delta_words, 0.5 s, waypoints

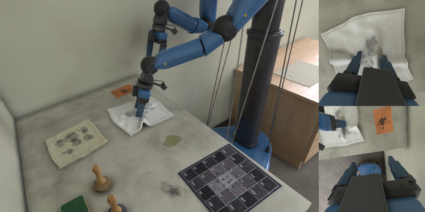R -66 432 1036, -25 95 -18, -57 0 82, 94. L -152 580 796, -35 94 -5, -13 0 99, 59. Camera 1478, -6 58 81, 100 10 0

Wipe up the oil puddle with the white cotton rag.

R right 0 L right 7 up 9 near 2 ccw 1 close 15
